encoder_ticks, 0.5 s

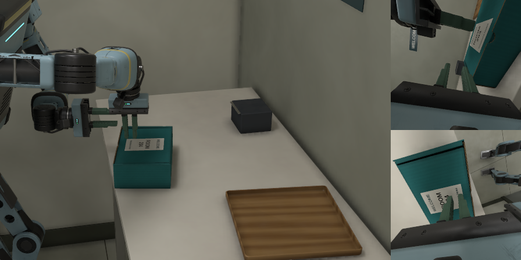R joints 111 13 -107 94 91 -73 -12, 451 -13 122, 1 0 -100, -100 -5 -1, 13. L joints 36 26 -81 122 112 88 -8, 385 79 130, 100 5 0, 0 1 -100, 28. Torso joints 471. Base. Camera 696 -1654 937, -3 90 -44, 100 4 1
3306,2193,827,3116,3082,1215,1913,13,2454,2348,1122,3435,3321,3047,1955,28,471,0,0,2048

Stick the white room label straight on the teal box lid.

3393,2345,846,3224,3140,1169,1853,96,2453,2448,1146,3577,3350,3054,1911,110,470,0,0,2048
